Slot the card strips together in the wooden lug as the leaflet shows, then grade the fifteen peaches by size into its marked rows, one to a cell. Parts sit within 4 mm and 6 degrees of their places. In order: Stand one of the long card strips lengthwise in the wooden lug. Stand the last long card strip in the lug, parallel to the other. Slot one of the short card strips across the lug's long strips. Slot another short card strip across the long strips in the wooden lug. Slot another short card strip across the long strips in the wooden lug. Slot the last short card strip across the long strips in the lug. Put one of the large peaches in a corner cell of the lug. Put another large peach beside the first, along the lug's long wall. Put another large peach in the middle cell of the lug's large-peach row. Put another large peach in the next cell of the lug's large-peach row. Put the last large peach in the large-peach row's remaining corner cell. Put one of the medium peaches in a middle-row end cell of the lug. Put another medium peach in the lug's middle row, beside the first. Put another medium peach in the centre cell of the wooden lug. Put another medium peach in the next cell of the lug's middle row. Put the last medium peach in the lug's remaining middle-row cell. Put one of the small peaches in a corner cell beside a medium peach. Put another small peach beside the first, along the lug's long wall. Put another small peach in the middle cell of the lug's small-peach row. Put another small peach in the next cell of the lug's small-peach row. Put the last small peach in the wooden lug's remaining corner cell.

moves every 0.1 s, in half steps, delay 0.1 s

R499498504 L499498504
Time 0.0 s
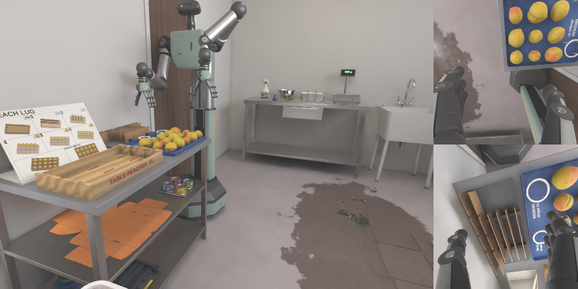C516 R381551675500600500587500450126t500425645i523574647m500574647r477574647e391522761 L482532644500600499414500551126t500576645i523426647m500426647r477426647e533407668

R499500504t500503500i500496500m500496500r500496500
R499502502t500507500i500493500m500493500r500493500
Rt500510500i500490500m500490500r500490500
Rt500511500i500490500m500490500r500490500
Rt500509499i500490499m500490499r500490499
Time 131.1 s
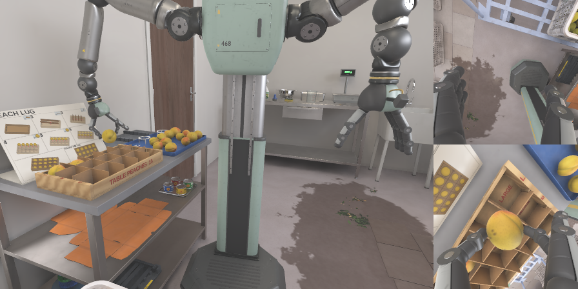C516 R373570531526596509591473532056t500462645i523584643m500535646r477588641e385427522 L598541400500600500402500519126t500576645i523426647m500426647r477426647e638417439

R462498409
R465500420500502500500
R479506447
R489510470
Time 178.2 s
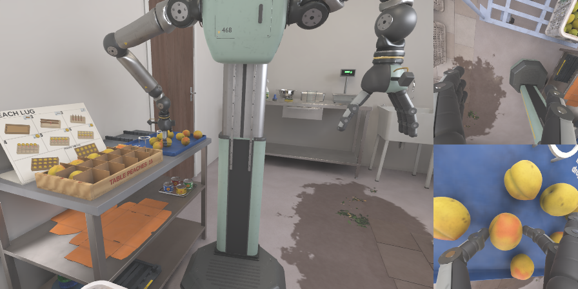C516 R430595601497595530490469595051t500464644i523596635m500533646r477597634e390472544 L598530400500600500402500519126t500576645i523426647m500426647r477426647e638406439

R502498501i500493505r500494505
R502484501r500493505
R499464502i500495503
R500438500
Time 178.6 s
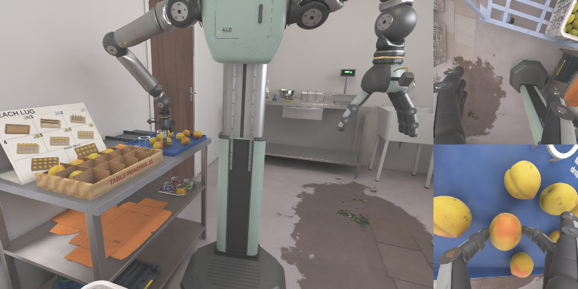C516 R430593600497595530490470595049t500465644i523590639m500532646r477591639e389471544 L598530400500600500402500519126t500576645i523426647m500426647r477426647e638406439

R498420493500502500500i500496502r500497502
R492418477500508500500t500514498i500496502r500496502
R482426458500514500500
R472450435500520500500i500496502
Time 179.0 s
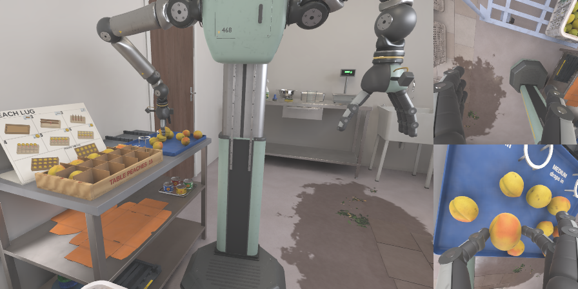C516 R428574595498595531496469595049t500465645i523584642m500532646r477585642e384451540 L598530400500600500402500519126t500576645i523426647m500426647r477426647e638406439

R464476416498526499500i500496502r500497502
R459490406498530499500i500496502r500496502
R457496406500532500500
R459500406500532500500
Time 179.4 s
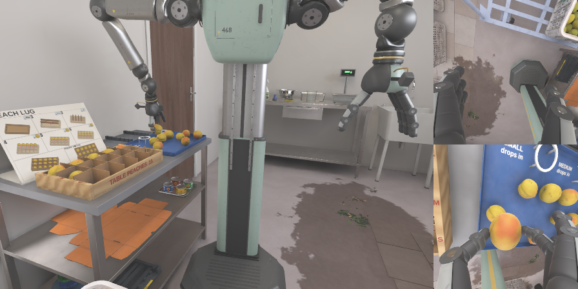C516 R419571575505595530517470594048t500466645i523580644m500532646r477581644e383434536 L598530400500600500402500519126t500576645i523426647m500426647r477426647e638406439

R457500404500530500500
R457500404500530500500i500498500r500498501e505470505
R457498404500530500500
R457500404498530499500
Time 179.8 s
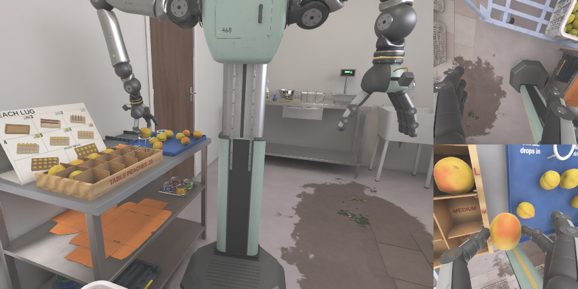C516 R410571556511595528535470588048t500466645i523578645m500532646r477580644e384429536 L598530400500600500402500519126t500576645i523426647m500426647r477426647e638406439

R457500404499532502500
R459500406499530502500
R458498402498530499500
R457498404498530499500
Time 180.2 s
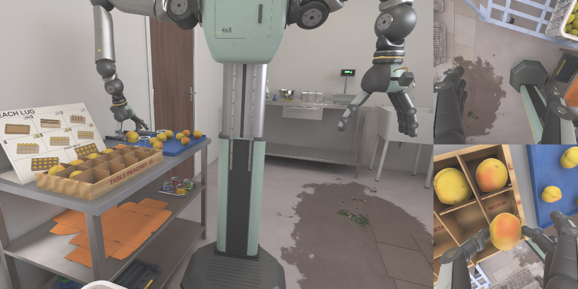C516 R399571531518595524558470576048t500466645i523578645m500532646r477579645e384429536 L598530400500600500402500519126t500576645i523426647m500426647r477426647e638406439

R459500404500530500500
R459500406500530500500
R459498404499530502500
R457498404498530501500
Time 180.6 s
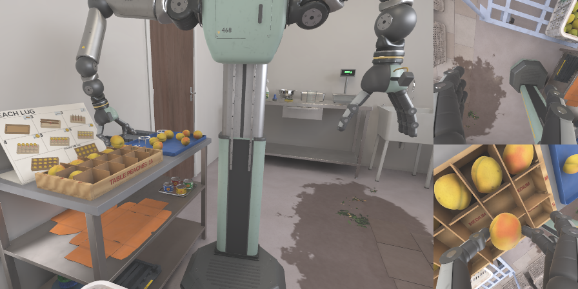C516 R391571512522595520572470563048t500466645i523578645m500532646r477579645e383435535 L598530400500600500402500519126t500576645i523426647m500426647r477426647e638406439

R459500406498530499500
R461502411500528500500
R467510421499524502500
R476532442499518502500
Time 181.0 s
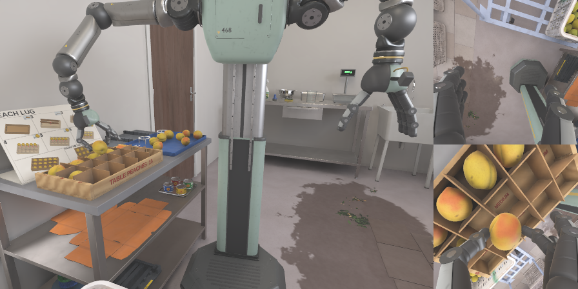C516 R381572489526596513585470543048t500466645i523578645m500532646r477579645e382449529 L598530400500600500402500519126t500576645i523426647m500426647r477426647e638406439

R487556470499510502500
R499564489
R508562502499502502500
R509550504
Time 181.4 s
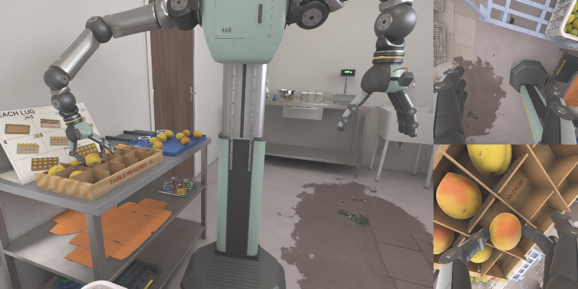C516 R379584485527596512587471539048t500466645i523578645m500532646r477579645e383460524 L598530400500600500402500519126t500576645i523426647m500426647r477426647e638406439

R509532506
R507514506
hold
hold
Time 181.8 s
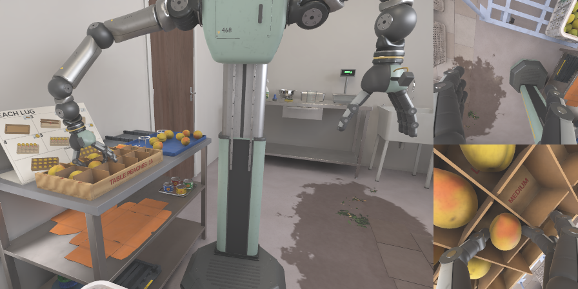C516 R381591486526596512588471539048t500466645i523578645m500532646r477579645e384466523 L598530400500600500402500519126t500576645i523426647m500426647r477426647e638406439

hold
Rt500507499m500490498
Rt500499500m500499500
Rm500501500
Rt500499500
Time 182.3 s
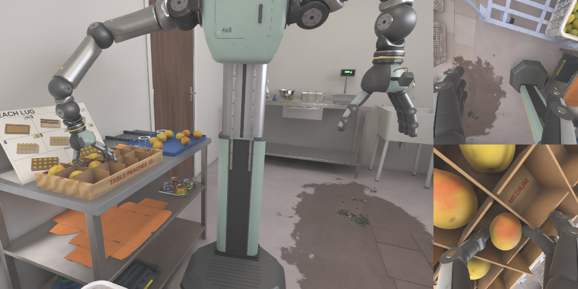C516 R381591486526596512588471539051t500465645i523578645m500533646r477579645e384465523 L598530400500600500402500519126t500576645i523426647m500426647r477426647e638406439

Rt500499500m500501500
Rt500499500i500502499r500502499
R498490499i500503499m500502500r500503499
R496474499t500498500
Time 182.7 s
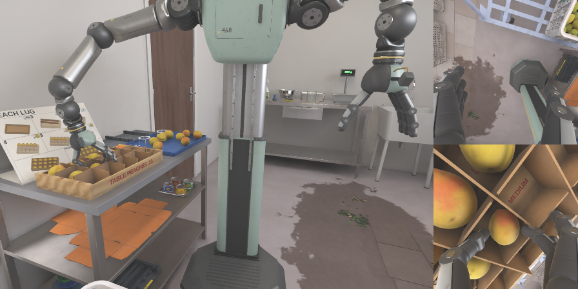C516 R381590486526596512588471539052t500464645i523579644m500534646r477581644e384465523 L598530400500600500402500519126t500576645i523426647m500426647r477426647e638406439

R496454501t500496500m500503500
R499436504t500494500i500509495m500506500r500508495
R505440520500504500500t500494500i500515491m500507500r500513491
R514462547500508500500i500516490r500514491
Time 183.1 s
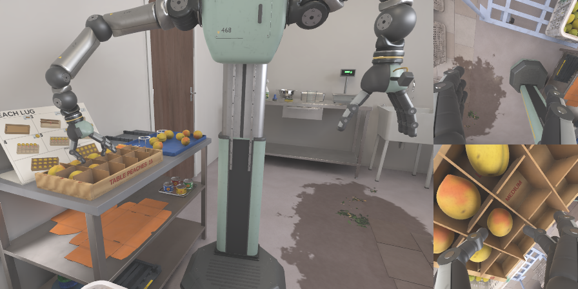C516 R380579487526596512588472538062t500459645i523588640m500539646r477588640e382455527 L598530400500600500402500519126t500576645i523426647m500426647r477426647e638406439

R520482574498510499500i500513491r500511492
R525494593498514499500i500508494r500509493
R527498602500516500500i500505496r500506495
R528498605500516500500i500503497e505446520
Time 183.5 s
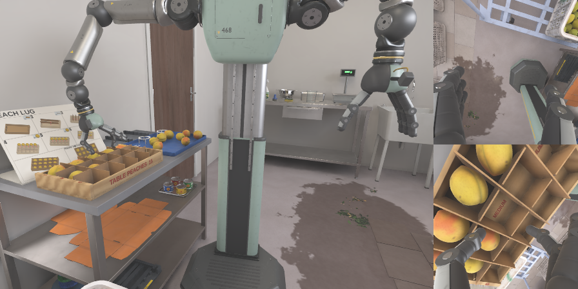C516 R385577506527596509592472529067t500457645i523601631m500541646r477601631e382440533 L598530400500600500402500519126t500576645i523426647m500426647r477426647e638406439

R528496607500516500500r500502498e507454520
R526496604498516501500
R526498604498516501500
R528498607499516502500
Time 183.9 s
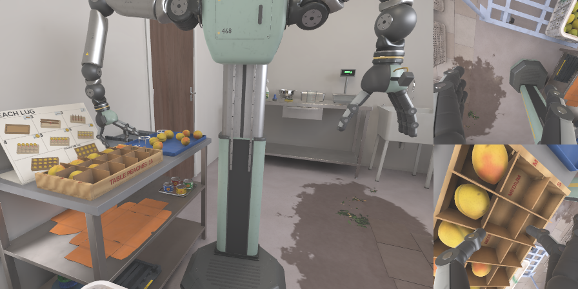C516 R390577526527596506594473519067t500457645i523602629m500541646r477602630e383433536 L598530400500600500402500519126t500576645i523426647m500426647r477426647e638407439

R528498605500516500500
R528498607500518500500
R526500604499516502500
R528500607499516502500
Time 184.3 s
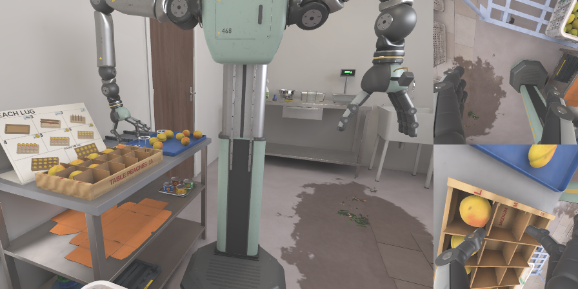C516 R396577549527596502596473506067t500457645i523602629m500541646r477602629e384430537 L598530400500600500402500519126t500576645i523426647m500426647r477426647e638407439

R528498607499516502500
R526498604499516502500
R528498605499516502500
R526498604499516502500
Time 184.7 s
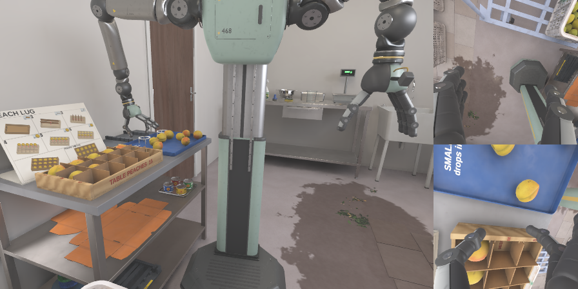C516 R402577575526597499596474492067t500457645i523602629m500541646r477602629e383440539 L598530400500600500402500519126t500576645i523426647m500426647r477426647e638407439

R526500604499516502500
R528500605498516501500
R527500600498514501500e524582542
R529500603499516502500e535570563
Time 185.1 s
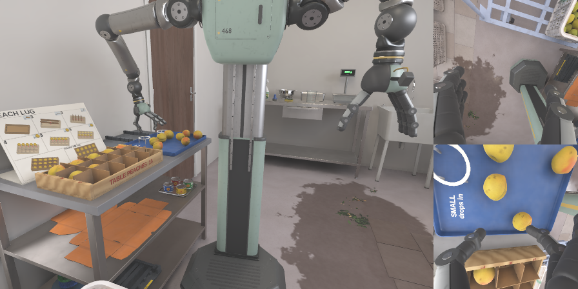C516 R408577597525597495595474481067t500457645i523602629m500541646r477602629e386458544 L598530400500600500402500519126t500576645i523426647m500426647r477426647e638406439

R529500611499518502500
R530500607499516502500
R527504594499514502500
R523512576499512502500
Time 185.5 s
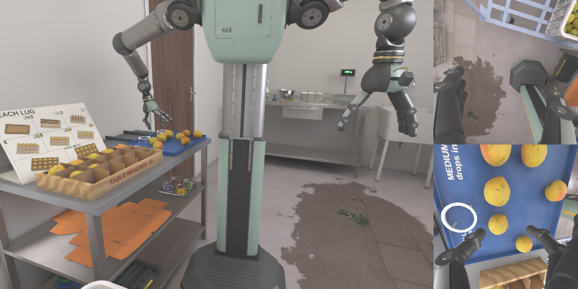C516 R414577620524597492592475469067t500457645i523602629m500541646r477602629e398471562 L598530400500600499402500519126t500576645i523426647m500426647r477426647e638406439

R516522556499508502500
R509530529499504502500
R504528509
hold
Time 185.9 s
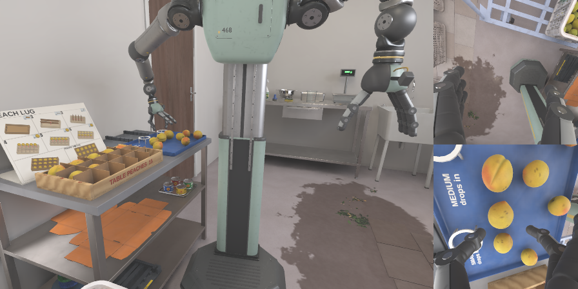C516 R416582628523597491591475466067t500457645i523602629m500541646r477602629e407476571 L598530400500600499402500519126t500576645i523426647m500426647r477426647e638406439

R500502500
hold
hold
R501500502502504501500
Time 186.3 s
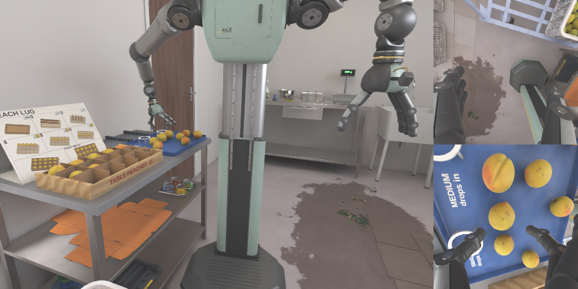C516 R416583628523597491591476466067t500457645i523602629m500541646r477602629e408477572 L598530400500600500402500519126t500576645i523426647m500426647r477426647e638406439

R503500505500510500500
R504500507500516500500
R504500509500518500500
R502510507499514502500
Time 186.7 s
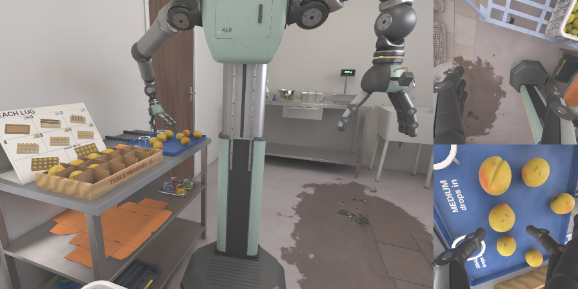C516 R416583629522597490587476457067t500457645i523602629m500541646r477602629e410477574 L598530400500600500402500519126t500576645i523426647m500426647r477426647e638406439

R505520505499510502500
R505536503500506500500
R504548499t500502500m500498500
R505544497t500505500m500495500
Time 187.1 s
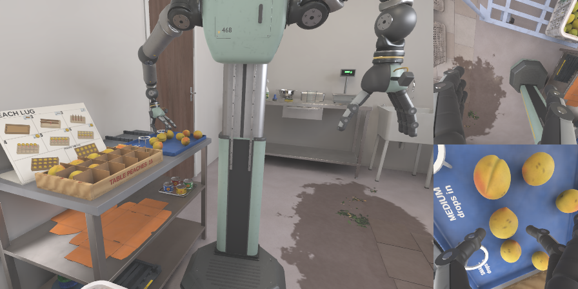C516 R417591629521597488584476452067t500457645i523602629m500541646r477602629e419481580 L598530400500600500402500519126t500576645i523426647m500426647r477426647e638406439

R505532497t500508500m500491500
R504518499t500511500m500489500
Rt500501500m500499500
Rt500503499i500499502m500494499r500498502
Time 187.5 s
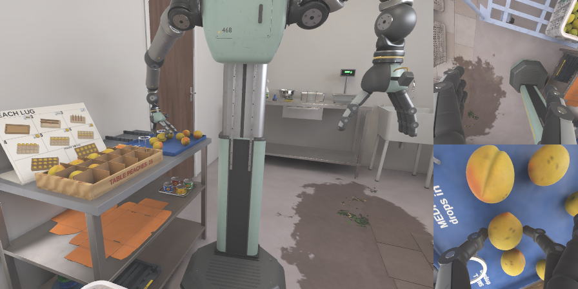C516 R418596629521597488584476452055t500463645i523602629m500535647r477602629e423483581 L598530400500600499402500519126t500576645i523426647m500426647r477426647e638406439

Rt500508498i500497503m500486497r500494505
Rt500512498i500494505m500480496
R500500500t500512498i500494505r500494505
Rt500515497i500494505m500480495r500494505
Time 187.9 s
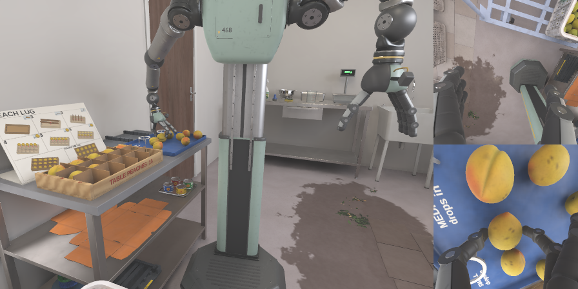C516 R418596629521597488584476452051t500464645i523598633m500533646r477597634e423483581 L598530400500600499402500519126t500576645i523426647m500426647r477426647e638406439

R500498500i500494505r500493505
R500484500i500493505r500493505
R500464500i500493504m500481496
R499436498i500494504r500494503e437472465
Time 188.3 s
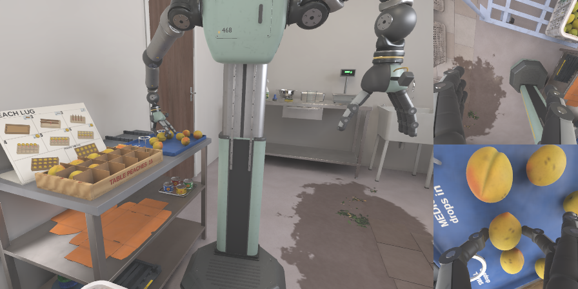C516 R418592629521597488584476452049t500465645i523590639m500532646r477590639e418481579 L598530401500600499402500519126t500576645i523426647m500426647r477426647e638406439

R498418491500498500500i500493504
R493414473500494500500i500493504r500496502
R490424452501490498500i500496502r500494503e419444431
R486450426501482498500i500497502r500494503e420440419
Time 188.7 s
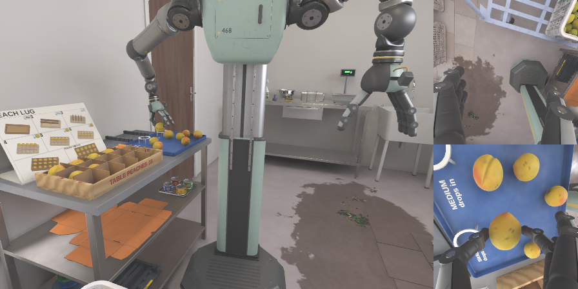C516 R417577625521597489586477455049t500465645i523583643m500532646r477585642e405474570 L598530400500600499402500519126t500576645i523426647m500426647r477426647e638406439

R483472407499476498500i500497501e429442409
R482488396499476496500r500496502
R480496395501476496500
R482500396499474498500i500498501m500481495
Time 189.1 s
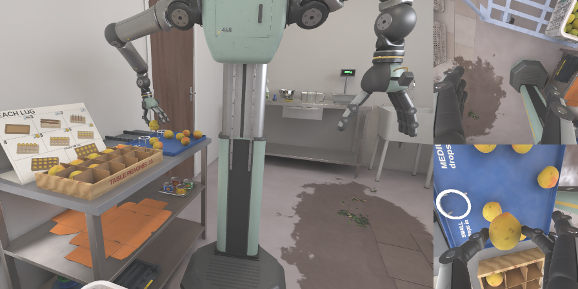C516 R412571604523597493592476470049t500465645i523580644m500532646r477579645e389461551 L598530400500600499402501519126t500576645i523426647m500426647r477426647e638406439

R482500396499474498500
R480500394501474496500
R480498395501474496500
R480498395499476498500
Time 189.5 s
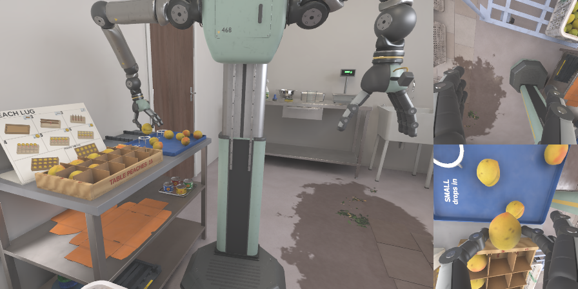C516 R407571577526597499596474492049t500465645i523578645m500532646r477577645e383439536 L598530400500600500402501519126t500576645i523426647m500426647r477426647e638406439

R478500395501476498500
R476500396501476498500
R475500398501478498500
R475500398501480498500
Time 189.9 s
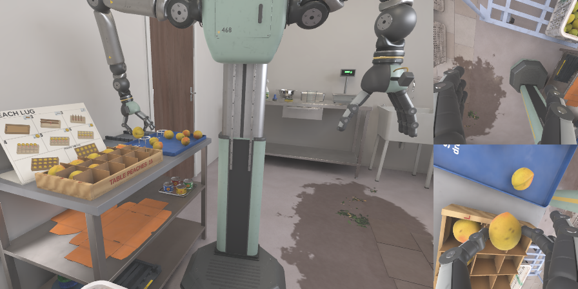C516 R402571557527596503596473507049t500465645i523578645m500532646r477577646e383430532 L598530400500600500402500519126t500576645i523426647m500426647r477426647e638406439

R472500395501480498500
R471498397501480498500
R471498399500480500500
R469500397498482499500
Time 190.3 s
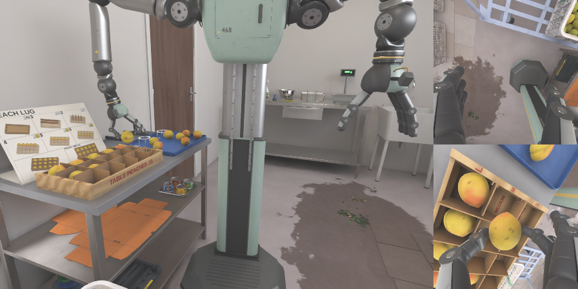C516 R395571531527596508593472524049t500465645i523578645m500532646r477577646e383425528 L598530400500600500402500519126t500576645i523426647m500426647r477426647e638406439

R469500399499482498500
R470502403500484500500
R473512412500486500500
R480534435500488500500
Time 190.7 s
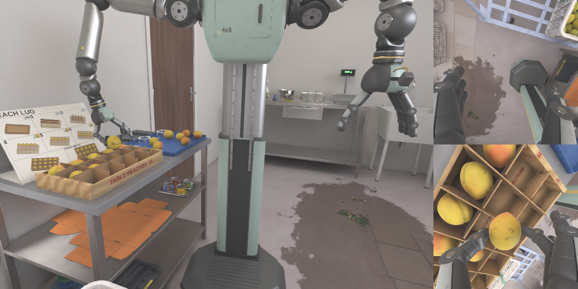C516 R388573509527596511589471536049t500465645i523578645m500532646r477577646e382432528 L598530400500600500402500519126t500576645i523426647m500426647r477426647e638406439

R489556462500492500500
R500566485
R508564500
R511550507
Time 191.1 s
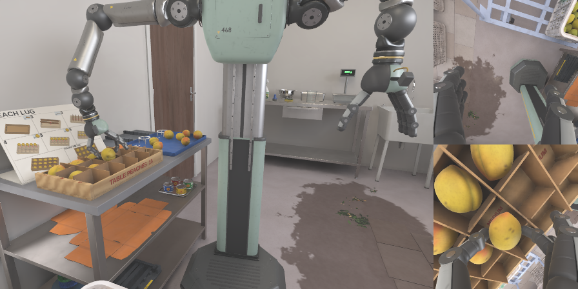C516 R387586504527596512587471539049t500465645i523578645m500532646r477577646e382451531 L598530400500600500402500519126t500576645i523426647m500426647r477426647e638406439

R511534507
R505514503
R503504503
hold
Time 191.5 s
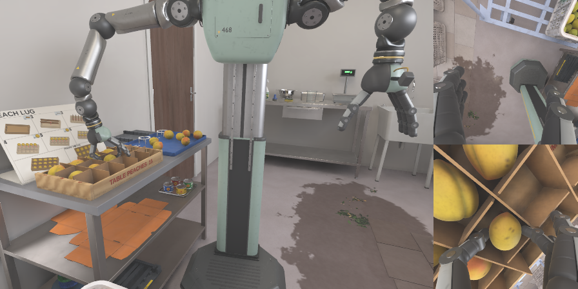C516 R388591505526596512588472539048t500466644i523578645m500532646r477578645e383455532 L599530400500600500402500519126t500576645i523426647m500426647r477426647e638406439

hold
hold
hold
hold
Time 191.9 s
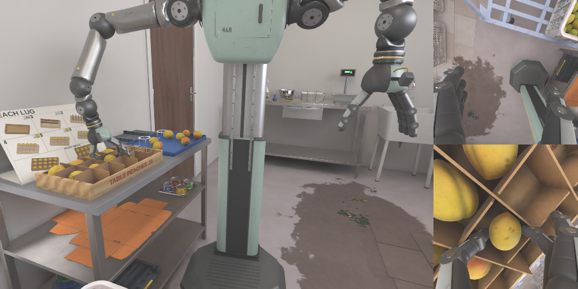C516 R388591505526596512588472539048t500466644i523578645m500532646r477578645e383455532 L598530400500600500402500519126t500576645i523426647m500426647r477426647e638406439

R501498502500500500500
hold
hold
hold
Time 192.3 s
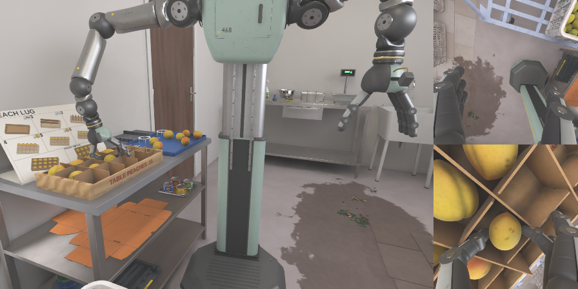C516 R388591505526596512588472539048t500466644i523578645m500532646r477578645e383455532 L598530400500600500402500519126t500576645i523426647m500426647r477426647e638406439

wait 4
Rt500511498m500483496
Rt500504500m500493499
Rt500499500m500501500
hold
Rm500501500
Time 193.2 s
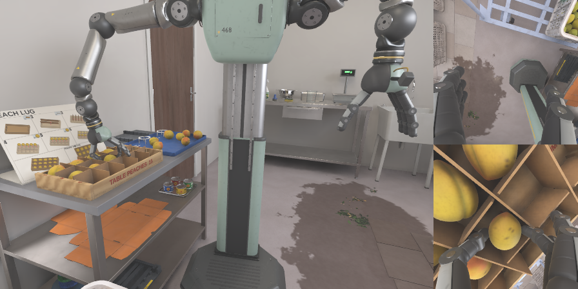C516 R388591505526596512588472539051t500464645i523578645m500533646r477578645e383455532 L598530400500600500402500519126t500576645i523426647m500426647r477426647e638406439

Rt500499500m500501500
hold
R498488499501500498500
R495472497
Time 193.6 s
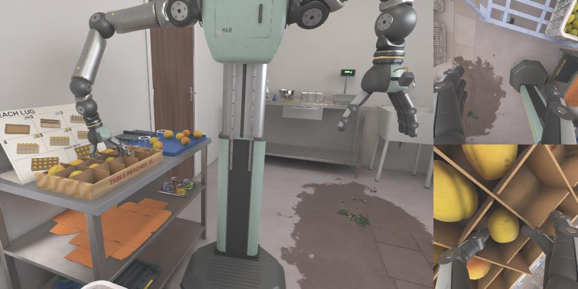C516 R388590505526596512588472539052t500464645i523578645m500533646r477578645e383455532 L598530400500600500402500519126t500576645i523426647m500426647r477426647e638406439

R498452499t500496500i500502499m500505500r500502499
R504434507t500493500i500513493m500508500r500513493
R516444527500502500500i500514492r500516491
R528466549500504500500i500514492m500505500r500515491
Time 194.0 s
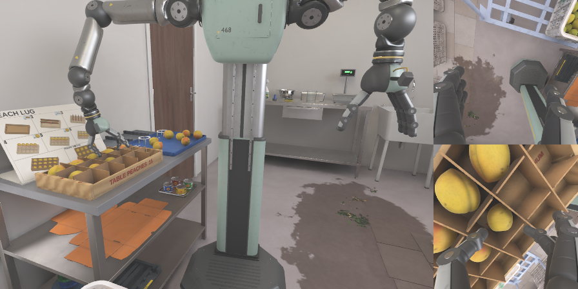C516 R387579506526596512588472539061t500460645i523585642m500538646r477584642e382444530 L598530400500600500402500519126t500576645i523426647m500426647r477426647e638406439

R541486571500504500500i500512491r500512491
R548494585498506499500i500510492r500510492
R552498594498506499500i500505496
R552498594499506502500
